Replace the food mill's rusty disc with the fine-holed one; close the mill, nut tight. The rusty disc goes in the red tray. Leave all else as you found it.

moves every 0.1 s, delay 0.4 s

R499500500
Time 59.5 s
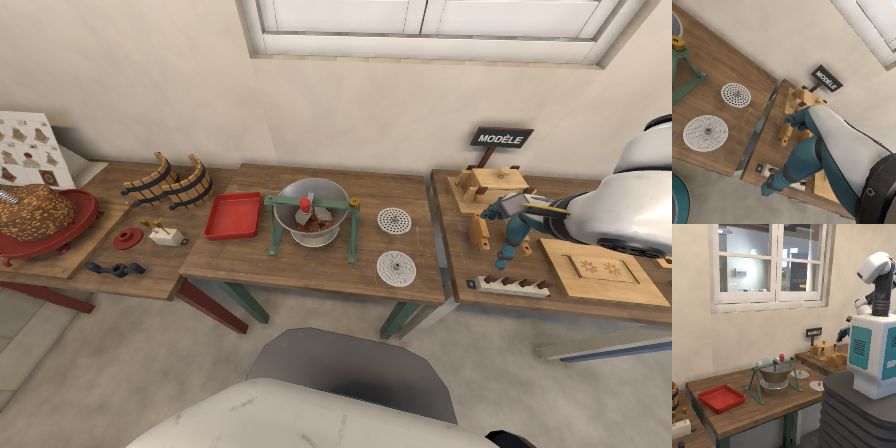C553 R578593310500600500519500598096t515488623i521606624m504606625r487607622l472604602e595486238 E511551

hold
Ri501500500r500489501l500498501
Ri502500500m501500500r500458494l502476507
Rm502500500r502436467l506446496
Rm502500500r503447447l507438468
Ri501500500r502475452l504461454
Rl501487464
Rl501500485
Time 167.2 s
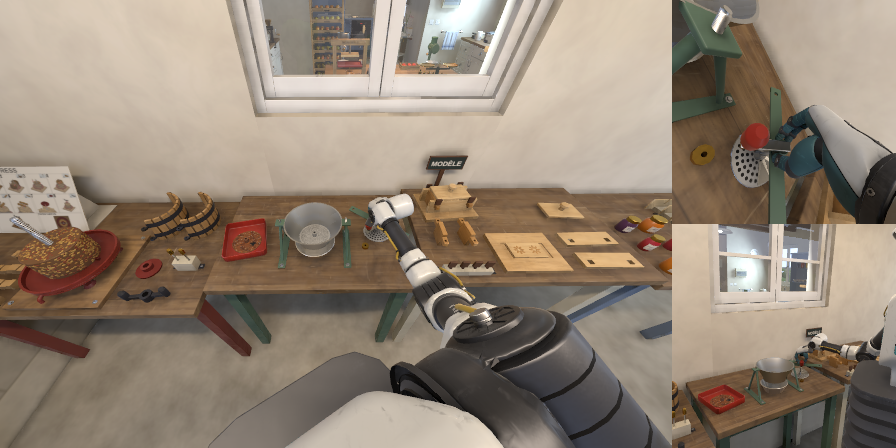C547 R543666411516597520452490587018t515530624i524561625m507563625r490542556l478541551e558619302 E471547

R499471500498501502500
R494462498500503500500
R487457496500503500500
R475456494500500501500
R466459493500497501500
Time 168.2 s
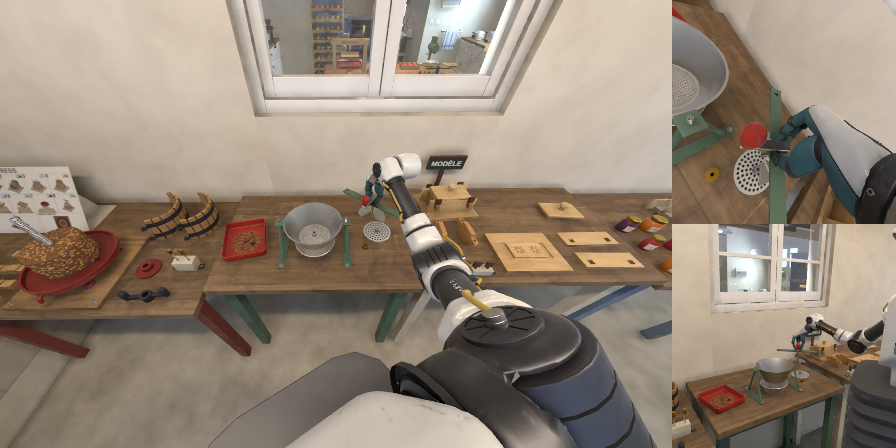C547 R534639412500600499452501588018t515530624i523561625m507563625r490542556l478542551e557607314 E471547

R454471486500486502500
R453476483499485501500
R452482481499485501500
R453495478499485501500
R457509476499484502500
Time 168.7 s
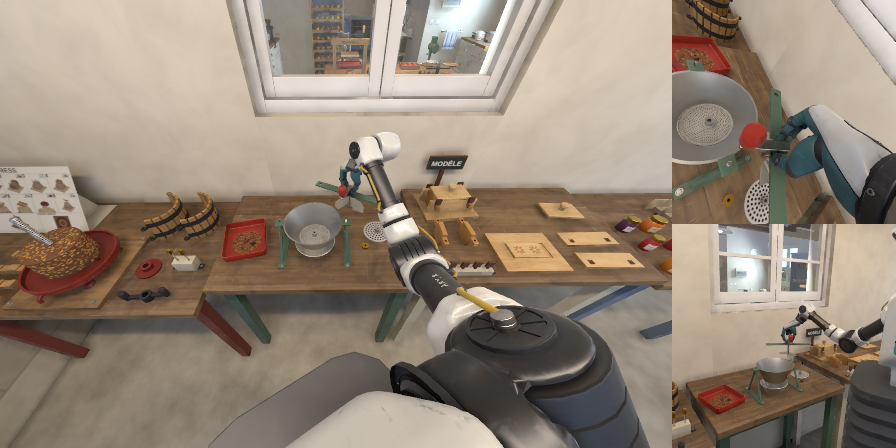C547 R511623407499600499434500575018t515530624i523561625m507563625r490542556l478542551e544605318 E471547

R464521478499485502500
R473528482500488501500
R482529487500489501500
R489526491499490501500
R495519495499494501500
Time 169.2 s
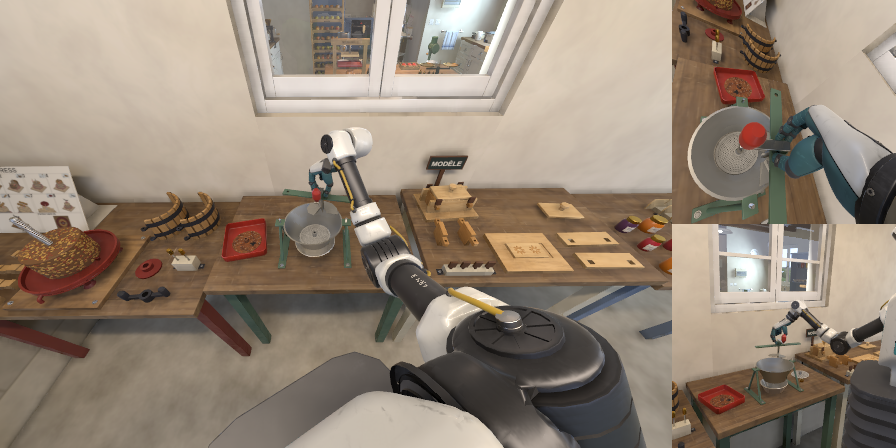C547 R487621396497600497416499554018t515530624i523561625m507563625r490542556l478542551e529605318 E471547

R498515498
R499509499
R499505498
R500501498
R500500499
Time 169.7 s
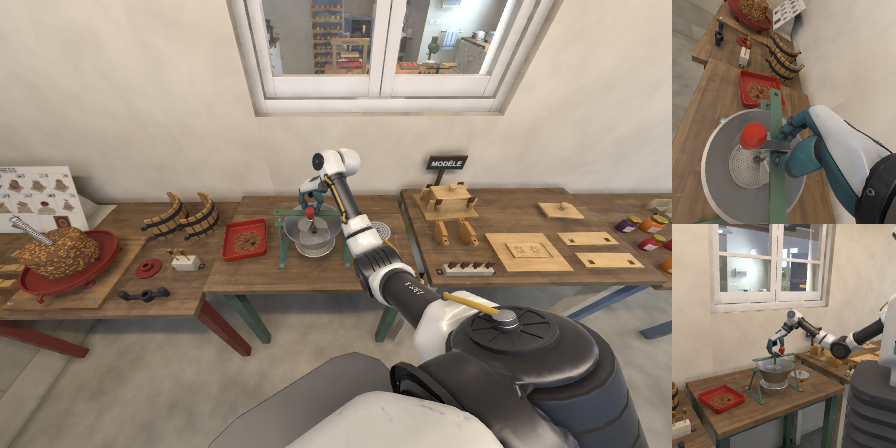C547 R480635392497600495408499539018t515530624i523561625m507563625r490542556l478542551e525609314 E471547

hold
hold
hold
R499500498500500499500
R499501498500500498500
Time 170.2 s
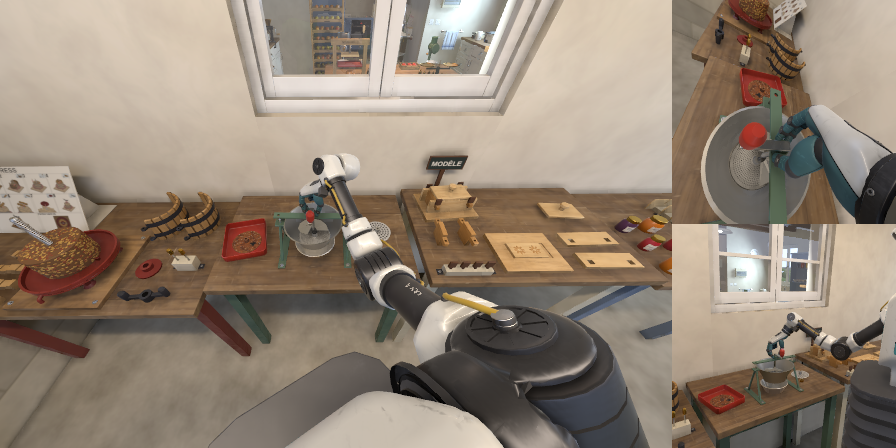C547 R480638392496600495408499539018t515530624i523561625m507563625r490542556l478542551e525610313 E471547

R499502498500500498500
R500501499
R500502499500500499500
R500503499
R499504498
R499505498
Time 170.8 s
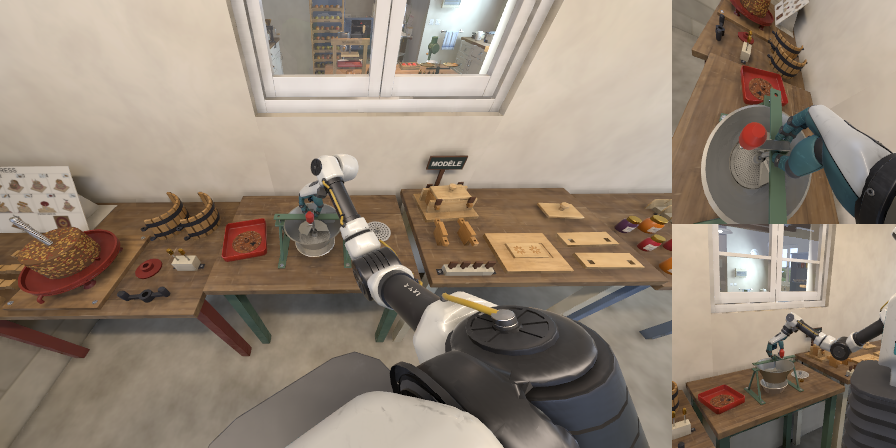C547 R480639392499600495408501539018t515530624i523561625m507563625r490542556l478542551e524610313 E471547

R499505499
R499506499
R500505498
R500504498
R500502499
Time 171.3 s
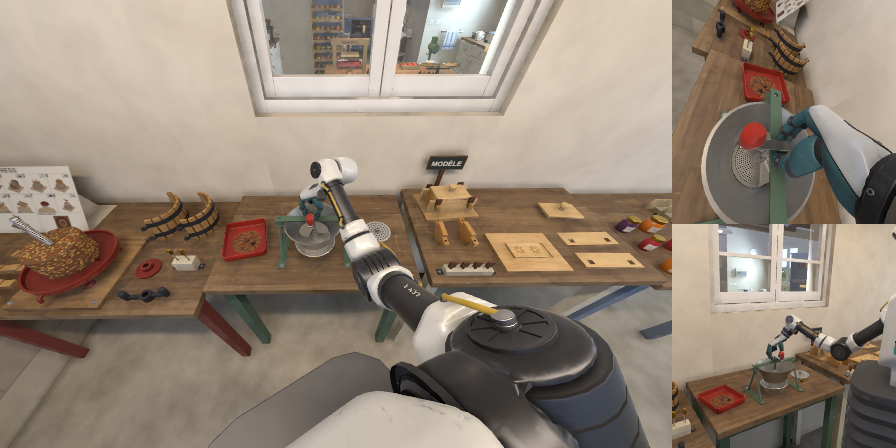C547 R480641391499600495408501539018t515530624i523561625m507563625r490542556l478542551e524610313 E471547

R499501499
hold
Ri498487495m498485493r500501500
hold
hold
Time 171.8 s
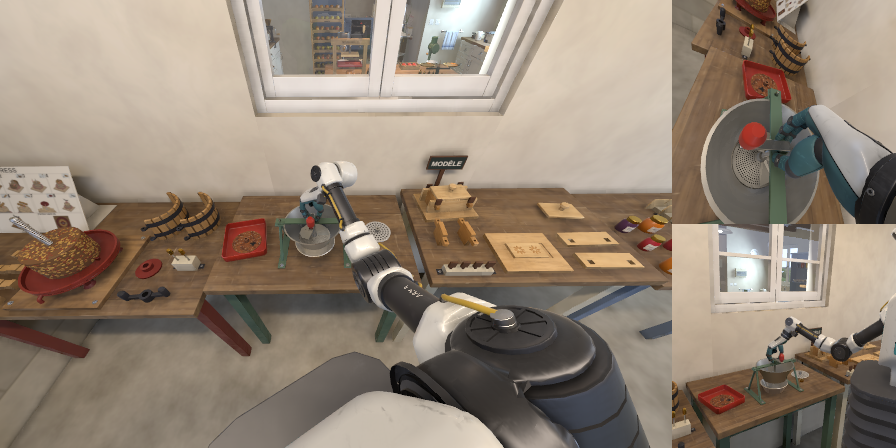C547 R480644392499600495408501539018t515530624i523561625m507563625r490542556l478542551e524611312 E471547

R500500499t502515496i499493498m501493497
R500500499500499500500t501500500i500501500m502500500r500499500
Rt500498500i500502500m501502500
Rt500496500i500504500m500504500
Rt500491500i500511500m500510500r500499502l500499501
R500498498t500485500i499517500m500516500l500499503
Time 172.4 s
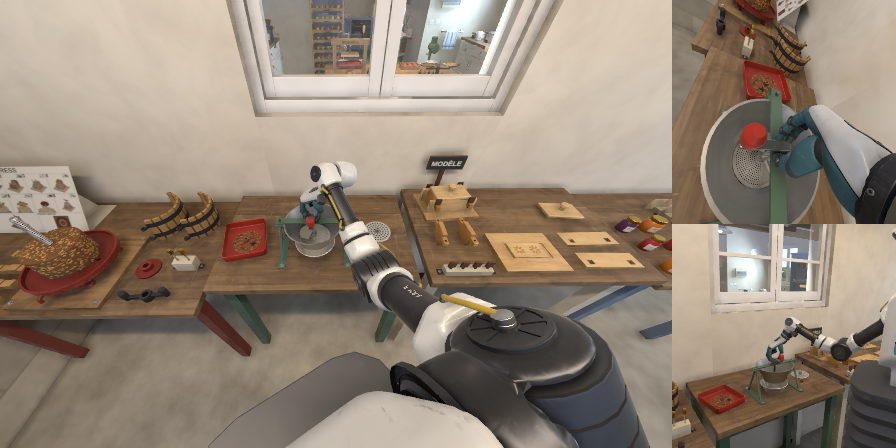C547 R479645392499600495408501539018t515530624i524561625m505563625r490543556l478542550e524611312 E471547

R500489498t500489500i500513500m500511500r500499506l501498506
R501480499500501500500t500495500i500506500r500499504l501499504
R510473501500502500500
R523472503501504500500r500500502l500500502
R538478505501509500500r500500502
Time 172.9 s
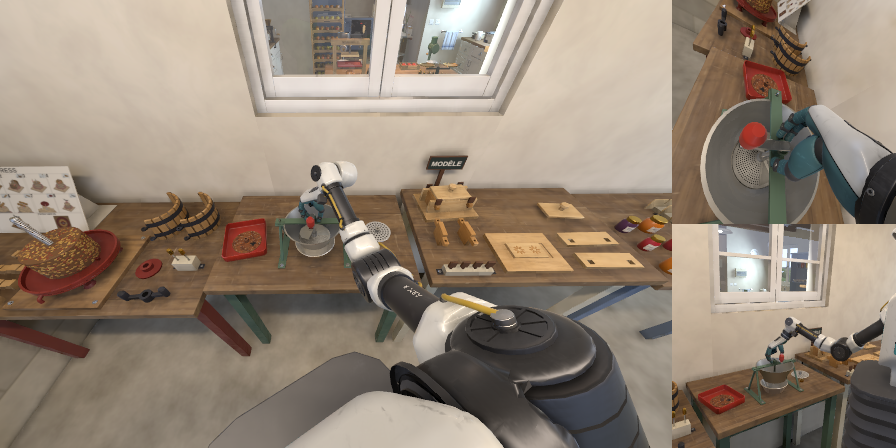C547 R480644392499600495408501539038t515520624i524573626m506573625r490541557l478541552e524611312 E471547

R547488504501512500500
R553497502501513499500r500500502l500500502
R553504501501512499500r500500502
R552512500500510500500r500500502
R550517501500508500500r500500502
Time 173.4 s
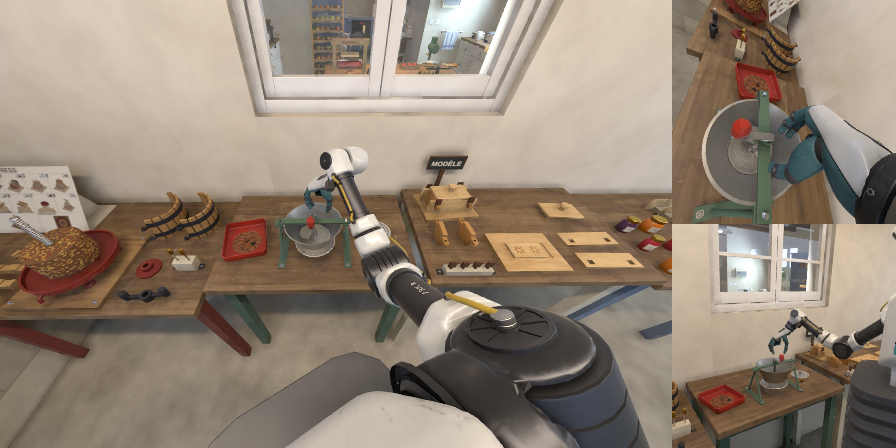C547 R489632393499600496411501545049t515515624i524579626m506579625r490540563l478540557e531610314 E471547

R546524502501506500500l501499501
R541532502501504499500
R530540501501501499500
R521547501
R511548498
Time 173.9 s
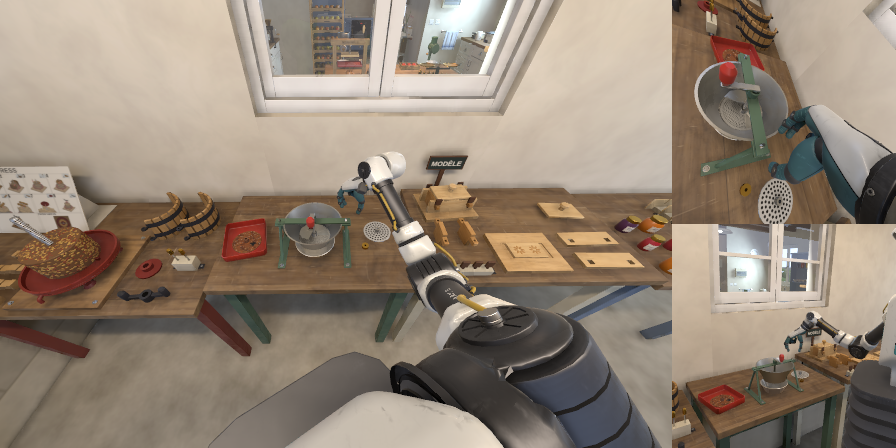C547 R516635395499600498422501562049t515515624i524579626m506579625r490540565l478540559e557612310 E471547

R504547495501500499500
R501540494
R500533493501501500500
R500527494501501500500
R500523495
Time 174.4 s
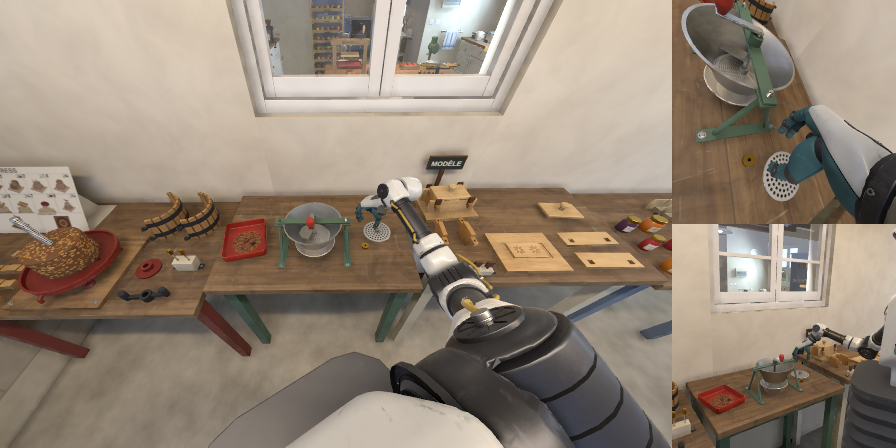C547 R531657396499600499423500564049t515515624i524579626m506579625r490540566l479539560e566613304 E471547

R499515497
R499509498
R499505499
hold
hold
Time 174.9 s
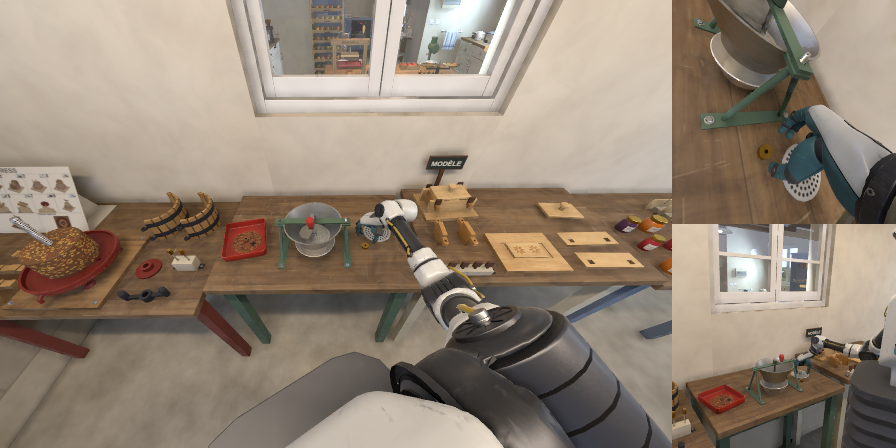C547 R532674393500600500424500565049t515515624i524579626m506579625r490540566l479539560e562618301 E471547

hold
R500500499
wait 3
R499507498t500505500i500494500m500495500
R499514497
R499516497t500505500i500494500m500495500
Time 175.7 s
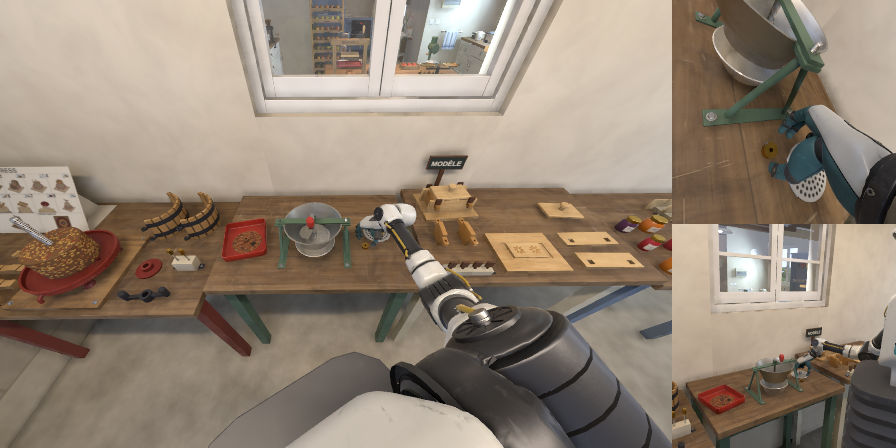C547 R532677393500600500424500565049t515515624i524579626m506579625r490540566l479539560e561618301 E471547

R499513498t500504500i500494500m500495500
R499510499t500504500i500494500m500495500
R499507500t500504500i500493500m500495500
R499504500t500504500i500496500m500495500
R500502499t500505500i500500499m500495500
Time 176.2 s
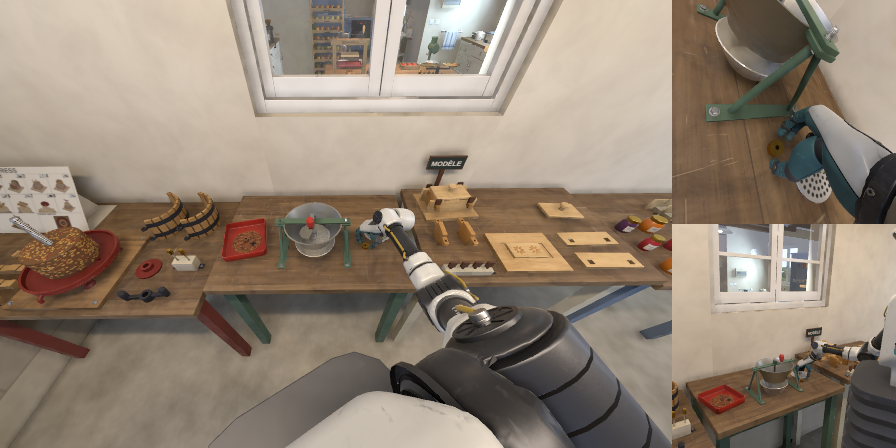C547 R532683392500600500424500565038t515520624i524572626m506574625r490540566l479539560e560619300 E471547

R500501499t500505500m500495500
Rt500505500m500499500
Rt500508498i499494499m500496498r500500499l500500499
Rt501517495i499489498m500491496r500500497l500500498
Rt502525491i498486496m500486494l501500497
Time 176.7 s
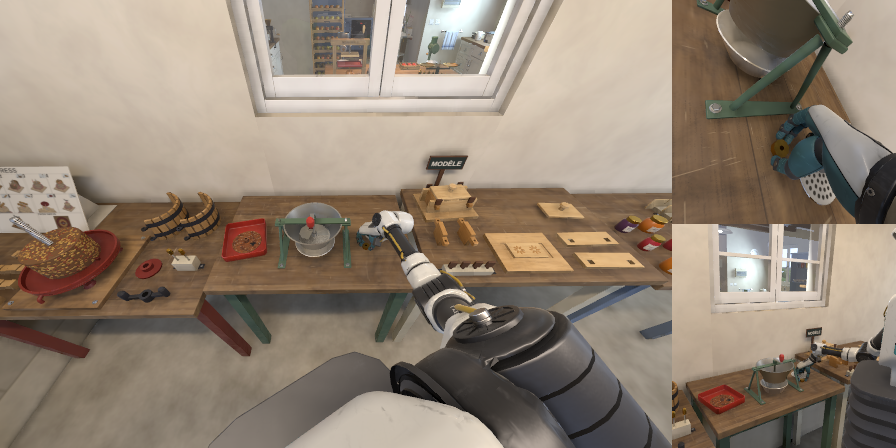C547 R532686392500600500424500565026t515525625i524566625m506566626r490540566l479539560e558619301 E471547

Ri498488497r500500497
Rt501518495i499491498m499490497r500500497l501501497
Rt501517495r500500497
R499498499r500500497l500500498
R500489499500499500500m500490496r500500497l500500498
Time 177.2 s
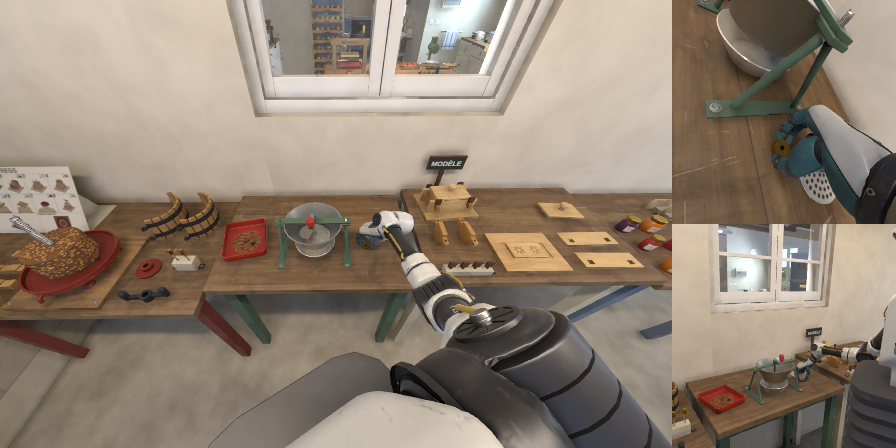C547 R532686392500600500424500565022t516528624i524564625m506566625r490540564l479539558e558619301 E471547

R501478499500497500500
R502465498500492500500r500501497l500501498
R502456496500486500500t501518494l500501498
R500450495500483500500t501521493i498490497m500488495
R496446494500482500500t501524492i498489497m500487495r499501499l500501499
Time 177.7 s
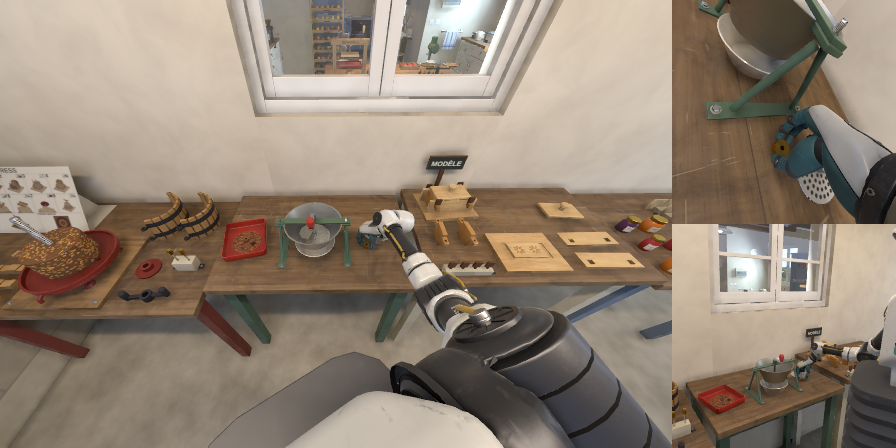C547 R532683392500600500423500564022t516528624i524563625m506565625r491540560l479539554e559619301 E471547

R492444495500481500500t502525491i497488496
R488446496500481500500r499501499
R483452499499481500500m500487494r500501499l500501499
R478456501499481500500
R473463503499481500500
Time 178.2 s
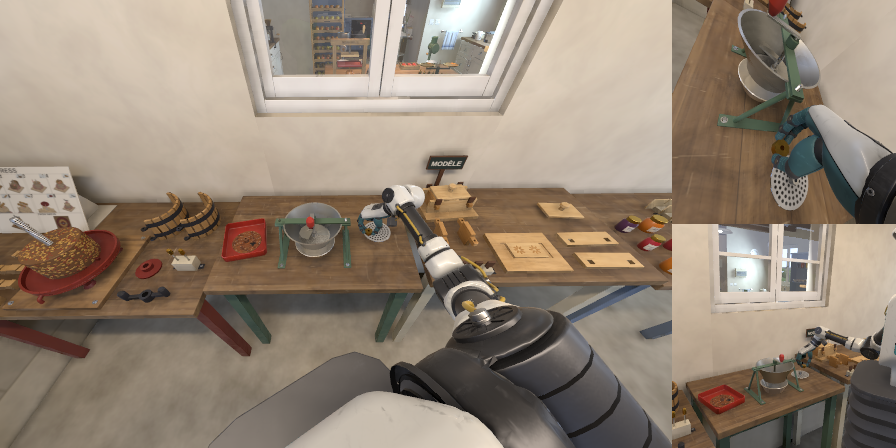C547 R532658390500600501409500541021t516528624i524563625m506565625r490541557l479541552e569613303 E471547

R470468505500481500500
R470478506500481500500
R471488505500482500500
R478499503500483500500
R487507501500485500500
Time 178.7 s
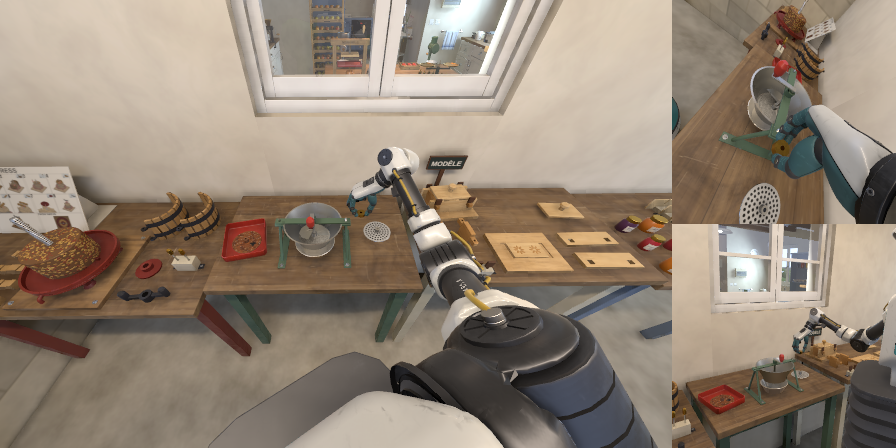C547 R521635390500600500400500508021t516528624i524563625m506565625r490542556l478542551e561605314 E471547

R494510500500491500500
R498508499500496500500t501517495i499492498m499490497r500501499
R499504498
R500502498
Rm500490496
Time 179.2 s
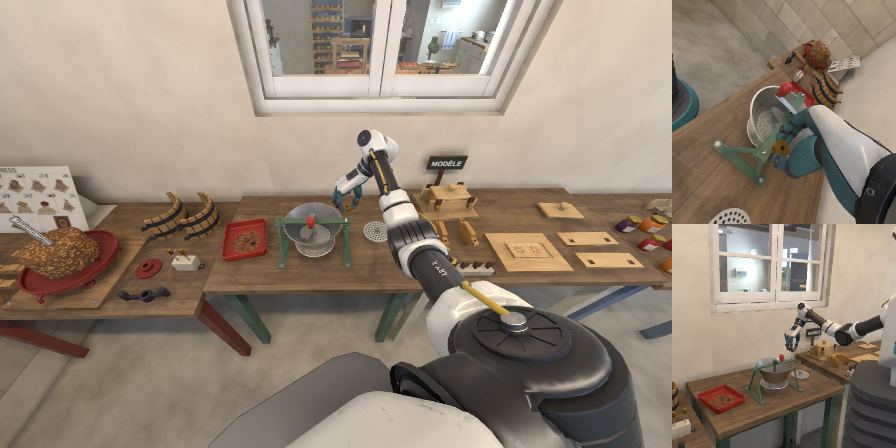C547 R511633393500600500403500477021t516528624i524563625m506565625r490542556l478542551e543598324 E471547

hold
hold
R499506498
R499512496
R499514496
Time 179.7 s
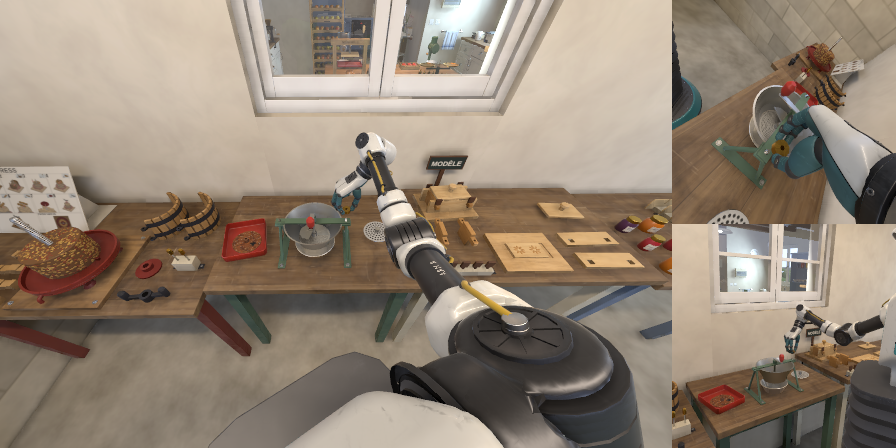C547 R510635393500600500403500476022t516528624i524564626m506565626r490543555l478542550e541597324 E471547

R500511497
R500509498
R500507499
R499506499
R499505499
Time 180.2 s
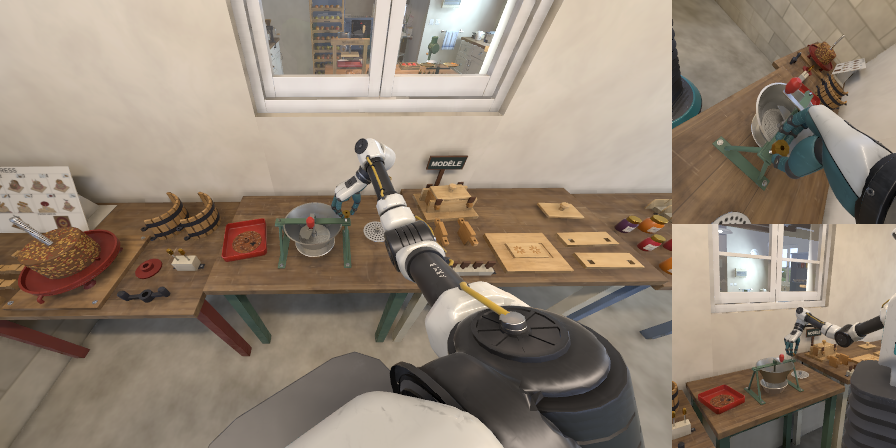C547 R510639392500600500403500476022t516528624i524563626m506565626r490543555l478542550e541599323 E471547

R500503499
R500501499
Rt501519494i498490497m500489496r499500500
Rt501522493i498489496m500488495
Rt501524492i498488496m500487495
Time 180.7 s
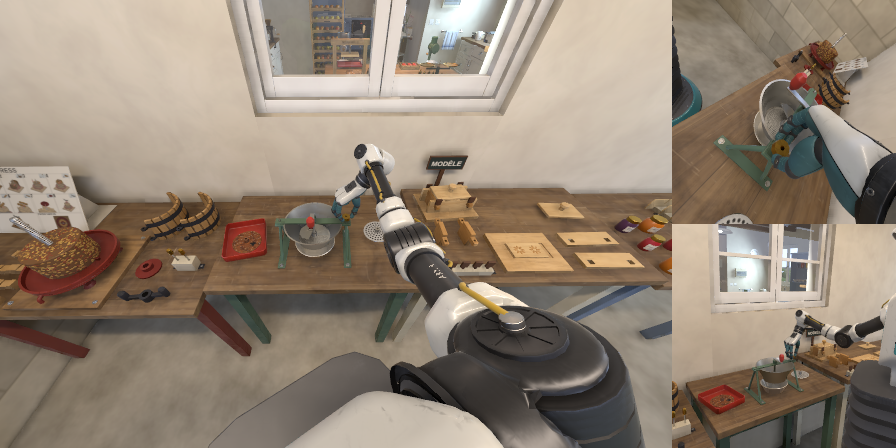C547 R510643392500600500403500476022t516528624i524563626m506565625r490543555l478542550e541600323 E471547

hold
R500501499500501499500i498488496
R500501499500508499500
R500501499500517499500
R500501499501532500500
R500502499501545500500
R500501499500551500500
R499501500500554500500
R499502500500555500500
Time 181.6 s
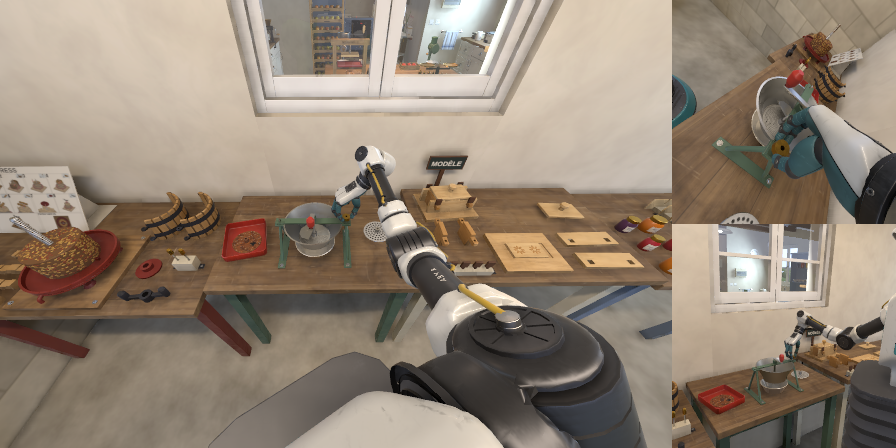C547 R510643392500600500401500487021t515528624i524563625m506565625r490543555l478542550e543603321 E471547

R500501500500555500500
R500501500500555500500
R500502500501556499500
R501502500500556499500
R501501500500556499500t503524492
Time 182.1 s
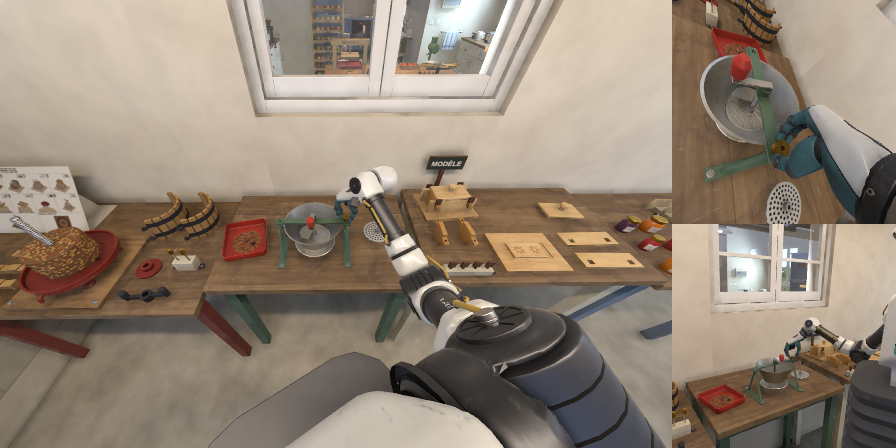C547 R510643392500600500422500562021t515528624i524563625m506565625r490543555l478542550e550618304 E471547

R501502500500557499500
R501502500500558499500
R501501500500558499500
R501501500499558499500
R501501499499554500500
